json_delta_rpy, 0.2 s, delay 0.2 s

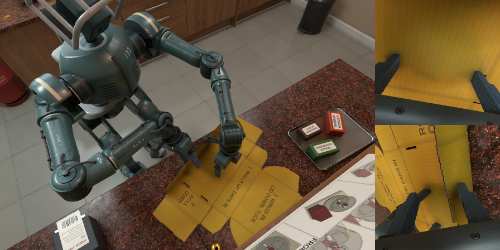R 487 -55 78, 55 1 -83, -83 0 -55, 56. L 578 44 15, 1 0 -100, 1 100 0, 103. Base. Camera 713 -310 849, -37 41 -84, 79 62 -5

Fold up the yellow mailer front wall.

{"right": {"position": {"x": 10.2, "y": -0.5, "z": -14.7}, "rotation": {"roll": -0.1, "pitch": 0.2, "yaw": 0.1}, "grip": 0.50}, "left": {"position": {"x": 0.9, "y": -0.9, "z": -0.1}, "rotation": {"roll": -0.6, "pitch": -0.3, "yaw": 0.0}, "grip": 0.95}}
